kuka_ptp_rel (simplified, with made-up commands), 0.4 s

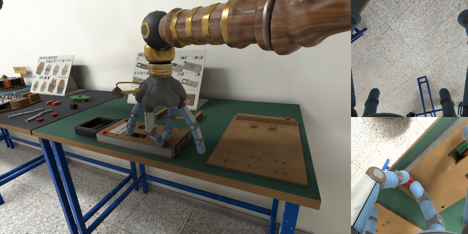R joints 75 57 -121 131 48 -89 67, 413 -207 50, -1 6 -100, 100 -3 -1, 8, tips 0 -14 177, 116 0 177, 0 14 177, -115 0 177. L joints 30 76 89 92 -76 -91 -32, 249 868 216, 0 0 -100, 0 -100 0, 195, tips 0 110 179, 110 0 179, 0 -110 179, -110 0 179. Torso joints 458. Base. Camera -25 -467 306, 84 41 -35, 42 -91 -6

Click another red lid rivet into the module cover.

R: PTP_REL {A1 0.02, A2 -0.05, A3 -0.13, A4 -0.18, A5 -0.11, A6 0.15, A7 -0.09}
R: GRIP(10.4)
R: SET_thumb({thumb_x 0.0, thumb_y -11.6, thumb_z 6.1})
R: SET_middle({middle_x 0.0, middle_y 15.3, middle_z 8.3})
